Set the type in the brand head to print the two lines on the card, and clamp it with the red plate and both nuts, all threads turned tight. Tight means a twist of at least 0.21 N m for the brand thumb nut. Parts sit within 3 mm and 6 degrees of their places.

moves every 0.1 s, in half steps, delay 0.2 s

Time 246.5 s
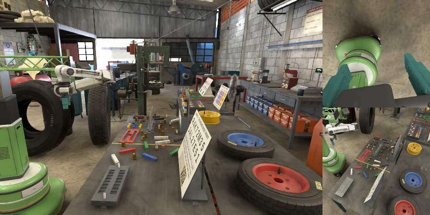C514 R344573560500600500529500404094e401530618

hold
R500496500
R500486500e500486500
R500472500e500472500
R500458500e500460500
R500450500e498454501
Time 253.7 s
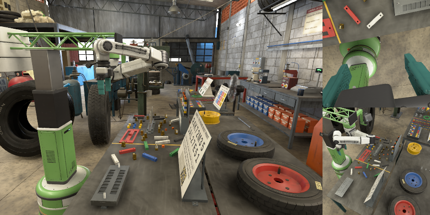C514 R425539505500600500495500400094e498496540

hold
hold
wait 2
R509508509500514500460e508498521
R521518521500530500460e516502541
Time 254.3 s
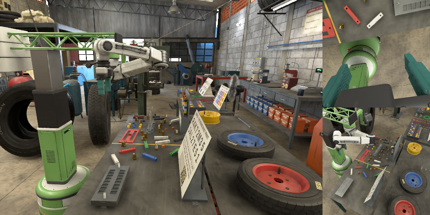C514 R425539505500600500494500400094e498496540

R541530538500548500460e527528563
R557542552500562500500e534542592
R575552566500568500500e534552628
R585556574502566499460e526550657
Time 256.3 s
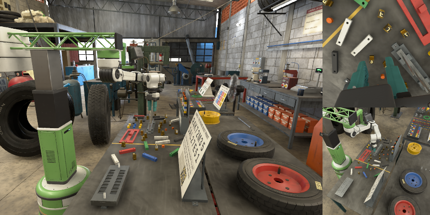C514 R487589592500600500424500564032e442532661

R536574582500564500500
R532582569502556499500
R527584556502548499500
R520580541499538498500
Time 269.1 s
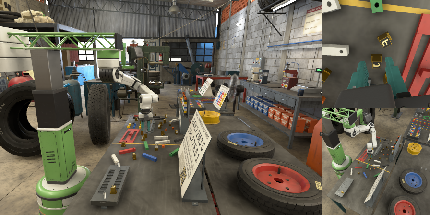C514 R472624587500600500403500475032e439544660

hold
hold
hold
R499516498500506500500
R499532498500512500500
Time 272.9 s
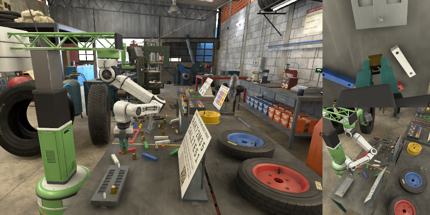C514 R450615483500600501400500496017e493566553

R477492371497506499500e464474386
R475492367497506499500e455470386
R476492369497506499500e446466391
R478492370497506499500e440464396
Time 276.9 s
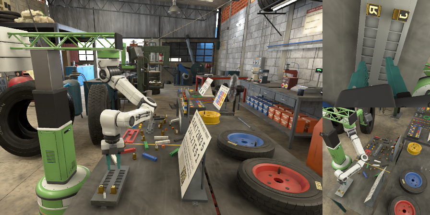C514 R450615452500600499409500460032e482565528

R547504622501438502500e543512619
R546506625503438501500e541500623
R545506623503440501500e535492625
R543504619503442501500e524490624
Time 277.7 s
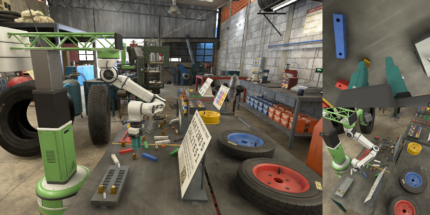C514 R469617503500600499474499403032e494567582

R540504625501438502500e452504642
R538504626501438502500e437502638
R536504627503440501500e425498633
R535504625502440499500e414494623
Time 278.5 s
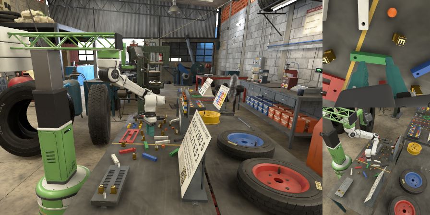C514 R484619557500600499561499421032e464565638

R527504618502444499500e403488557
R525504619500444500500e405490547
R525502624500440500500e408490539
R524502626500440500500e417488530
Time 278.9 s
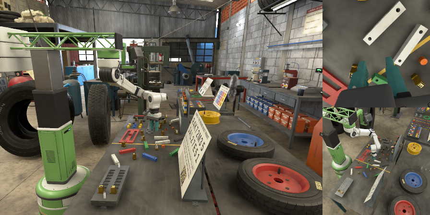C514 R490620583500600500588500453032e443562651

R523504629502442499500
R522504630502444499500
R520504626500446500500
R520504626500448500500e460492509
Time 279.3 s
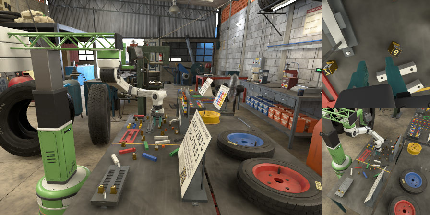C514 R495621611500600500600500495032e426561656

R518504627502452499500e475486508
R515502622502452499500e480490505
R514504609500452500500e487498502
R512510592500452500500e497504499
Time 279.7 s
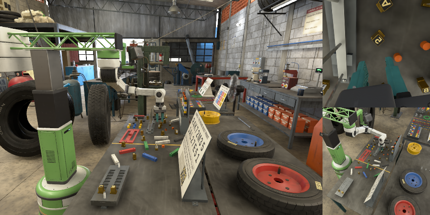C514 R499622638500600500595500533032e419559657

R509516573502454499500e501506497
R504518545502466499500
R502516521502482499500
R501510506502492499500
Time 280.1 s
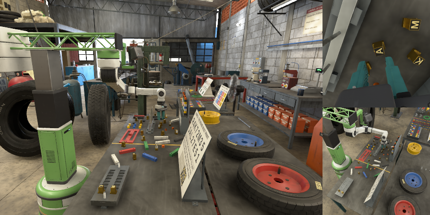C514 R501625654500600499579500561032e419560657

hold
R501500497500500500500
hold
R500498500
hold
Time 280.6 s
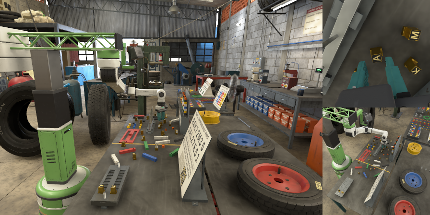C514 R501626654500600500577500564032e419561656

R500502500
R501516502
R501530502
R501536502
R500532500500502500468
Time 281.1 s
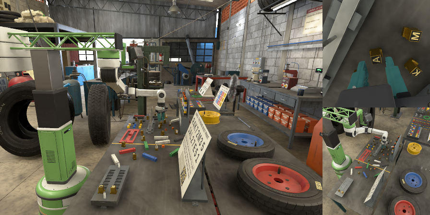C514 R502629655500600500577500563032e419563656

R500522500
R500512500
hold
hold
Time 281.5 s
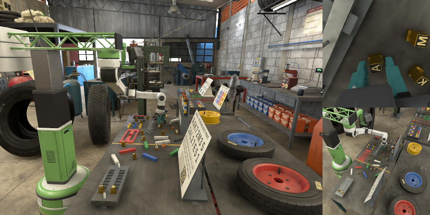C514 R502635655500600500578500563032e420565654

R500500500
hold
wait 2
R500488500
R499474498
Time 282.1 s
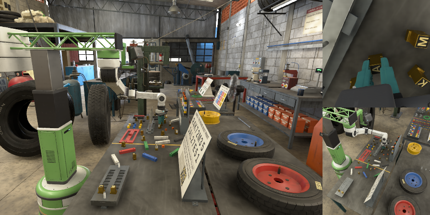C514 R502635655500600500578500563017e420565654

R497454495500506500500e497476513
R497442486500516500500e497468517
R497448466500532500500e498470514
R494464443500546500500e500480509
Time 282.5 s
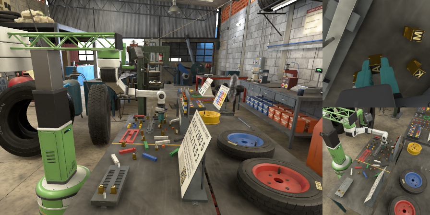C514 R501628654500600500580500560017e419563655

R489480414500556500500e503490505
R486490391500560500500e510498502
R484492376500556500500e519502497
R482494373499550503500e529506495
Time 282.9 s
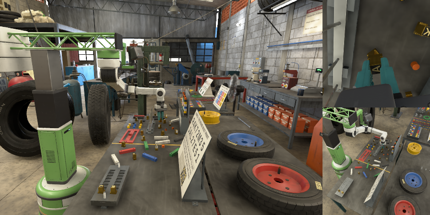C514 R499621636501600500597499523017e419558658

R479494372499548503500e540508491
R479494372498548501500e548508490
R477494371500550500500e558508487
R477494371500552500500e571510481
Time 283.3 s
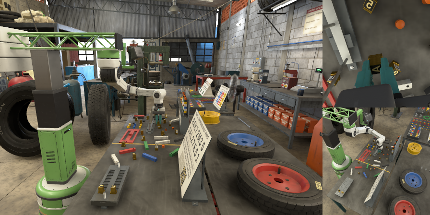C514 R495620609500600500599500486017e427559656

R475494372498556501500e581510474
R474494375498558501500e590510465
R474494379500558500500e595510458
R473494382500556500500e599510447
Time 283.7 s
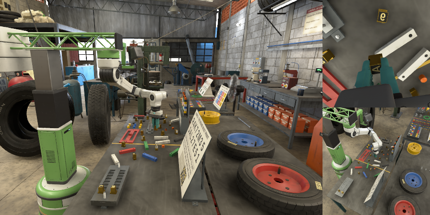C514 R490619581500600500585500447017e444562651

R472494380500558500500e601512434
R470494376498560501500e604512417
R467494374498562501500e603512402
R465494375500562500500e599510389
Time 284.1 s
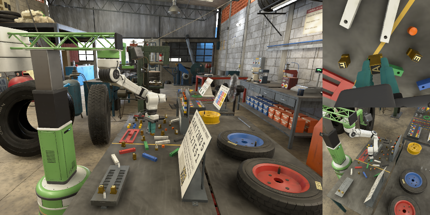C514 R484618555500600500555500416017e467564636

R465492375500562500500e592506379
R463492375500562500500e581504371
R461494376498562501500e569498363
R461494376498560501500e556494361
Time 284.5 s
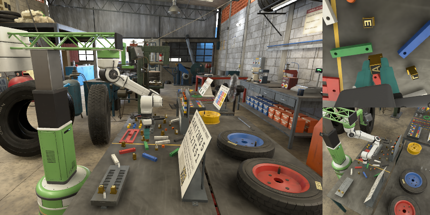C514 R476617529500600501511501401017e487565610

R461494381497558499500e542490363
R461494385499558498500e530486367
R459494386500558500500e519482366
R457494381498560501500e509478364
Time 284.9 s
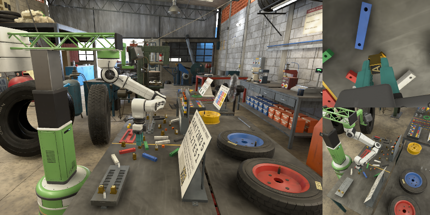C514 R468616503500600500467500406017e497563580

R455492377498562501500e497476363
R454492380499562498500e485474367
R454494380497562499500e475470372
R451494379498562501500e466470376
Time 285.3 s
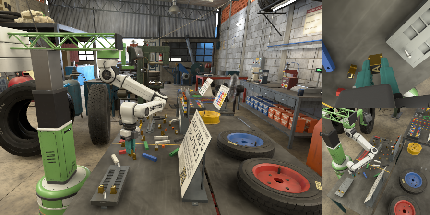C514 R458614477500600501429501430017e496558550

R451492379498560501500e456470379
R451492382498560501500e446472386
R451496383497560499500e439470394
R453500392497556499500e433474404
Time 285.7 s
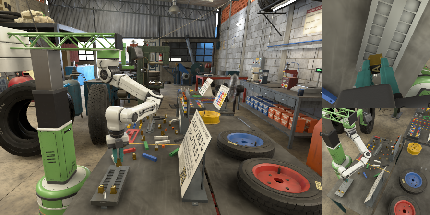C514 R447613451499600501405500469017e487552524

R465510415497544499500e440486427
R478524442497530499500e455496453
R491540469497516499500e471512477
R498548487
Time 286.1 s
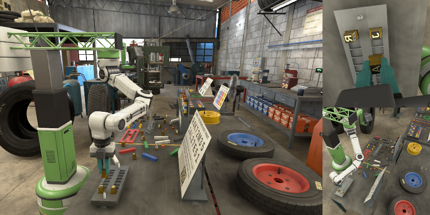C514 R438616433500600500400500502017e473549507

R504540498500500500500
R503526501
R503512501
hold
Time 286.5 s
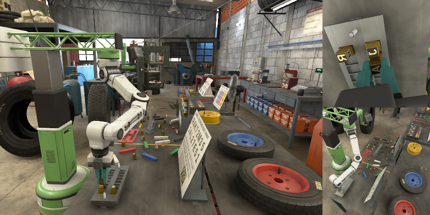C514 R438624431500600500400500505017e470552506

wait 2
R498500501
R498504501
R498510501
R500514500
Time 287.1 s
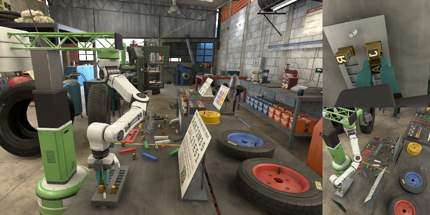C514 R438625431500600500400500505017e470553506

hold
R500502500
hold
hold
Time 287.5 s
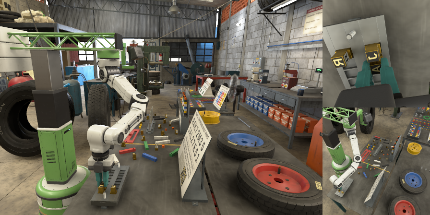C514 R438627431500600500400500505017e470554506

R500502500500500500510
R500502500500500500509
hold
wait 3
R500492500
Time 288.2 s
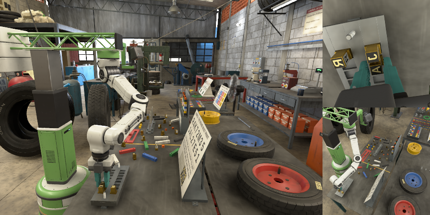C514 R438628431500600500400500505026e470554506

R500480500
R502466504500502500506
R502454508500504500500
R508454525500510500500
R516462550500520500500e547482537
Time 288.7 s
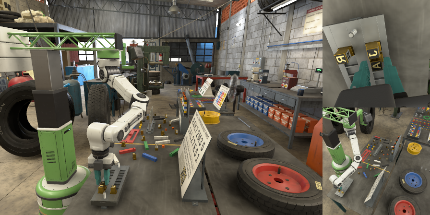C514 R438623432500600500400500506026e472552507

R524480575500530500500e560490558
R528498593500538500500e563502574
R533508607502544499500e563510587
R536510614503548501500e563504596
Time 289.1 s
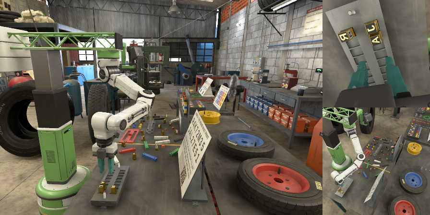C514 R442616444500600499403500522032e484550519

R535512616503548501500e559500600
R536512618500548500500e551496604
R537512616500548500500e543494606
R535510612503546501500e537486602
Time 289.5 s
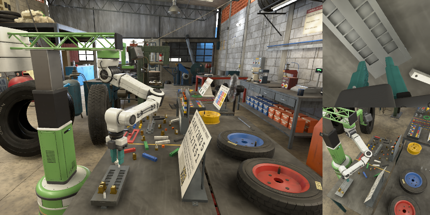C514 R449618468500600499416500554032e496550540

R534512610503546501500
R535512612502548499500
R532514605502544499500
R525518586502536499500e511478581
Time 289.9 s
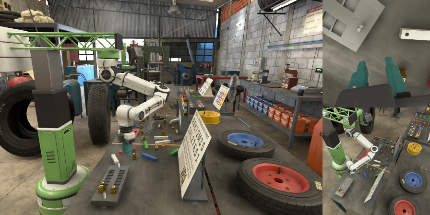C514 R457621492500600499440500580032e503547563

R518520560501524502500e505484560
R511520535501514502500
R505514515
hold
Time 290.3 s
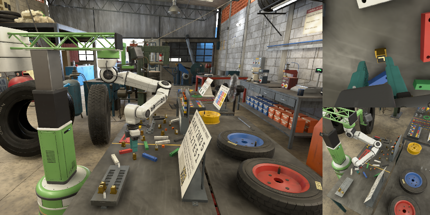C514 R462624508500600500459500591032e504544575

hold
R500500500
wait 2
R497516499
R496532500
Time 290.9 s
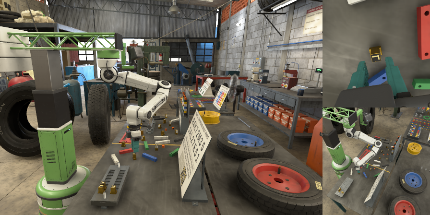C514 R463626510500600500461500592032e504544577

R497536499
R499532498500500500468
R500522500
R500512500
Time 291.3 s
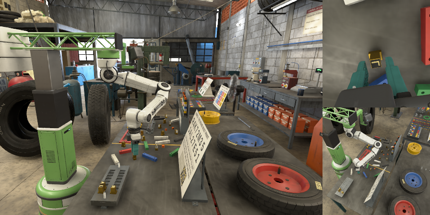C514 R462632510500600500461500592032e503549577

R500504500
hold
hold
hold
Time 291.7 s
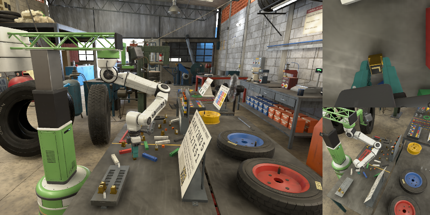C514 R462635510500600500461500592018e503550577

hold
hold
R500488500
R500474500
R498458496
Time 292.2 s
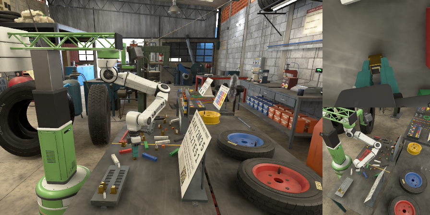C514 R462634510500600500461500592017e503549577

R494446487500494500500
R486444462500484500500
R478450437500472500500e500494433
R471462410500460500500e493504405
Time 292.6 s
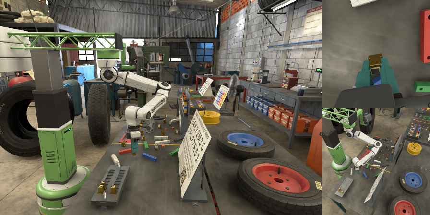C514 R461624506500600500456500590017e504546574

R466470394500452500500
R464476391500452500500
R465478392499452498500
R464482391499452498500e464506395
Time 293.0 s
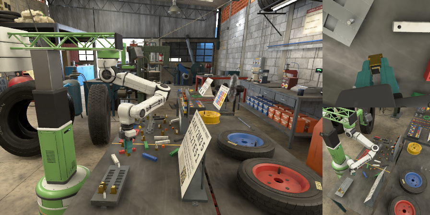C514 R454617485500600501430499571017e501548552

R462486387498450501500e456506397
R463490389498450501500e452502403
R463494393497452499500
R466494394497454499500
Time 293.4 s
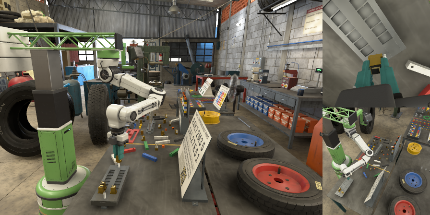C514 R446614461500600501409499541017e491549530

R468500400498456501500
R476514420500464500500
R482530446499476498500
R493542472497488499500
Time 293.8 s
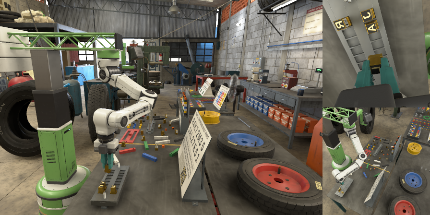C514 R439615441499600501400499510017e479550513

R500544491e489516496
R503536501e496510502
R501524502
R500512500
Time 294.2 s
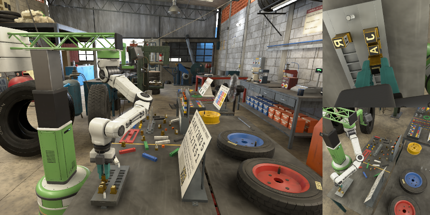C514 R438623437500600500400500504017e475553510

hold
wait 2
R500500500
R500502500
R500510500
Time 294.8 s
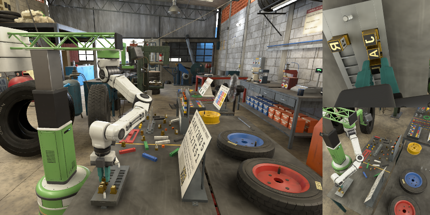C514 R438625437500600500400500505017e474554511

R501514502
R500510500
R500502500
hold
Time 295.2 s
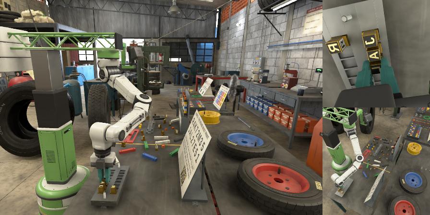C514 R439627437500600500400500505017e474555511

hold
R500500500500500500510
R500500500500500500509
hold
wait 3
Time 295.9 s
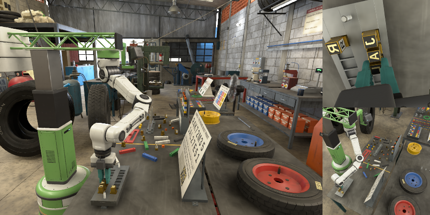C514 R439627437500600500400500505018e474555511

R498494501
R498482501
R500464504500498500506
R504448512500494500500
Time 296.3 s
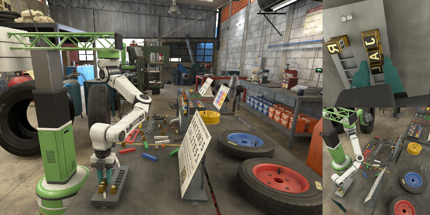C514 R438627437500600500400500505026e474555511

R506446535500482500500
R509462567500466500500e545494547
R512480592500452500500
R516492608502444499500
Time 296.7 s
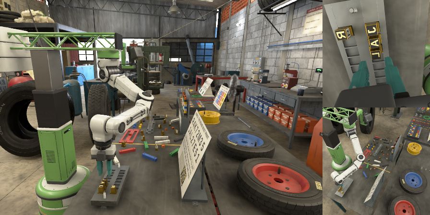C514 R439617443500600500400500495032e481552517

R518500618503440501500e547532595
R519504624501436502500e542534607
R519504629500434500500e533538616
R518502632502434499500e524538622
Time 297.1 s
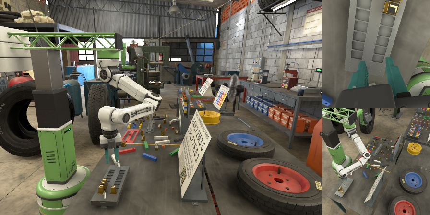C514 R443615466500600499411500455032e491558537

R520502631503434501500e514538627
R522502630503434501500e513520630
R522502630503434501500e515498633
R522504630503436501500e501498642
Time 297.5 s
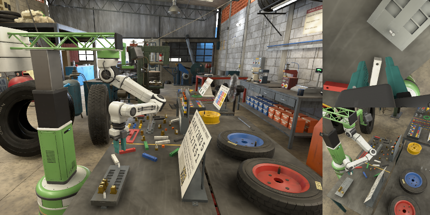C514 R447616493500600499442499418032e495565564

R523504627501438502500e483504651
R523502623500440500500e467504655
R524502620502444499500e455494654
R524502622503446501500e439482657
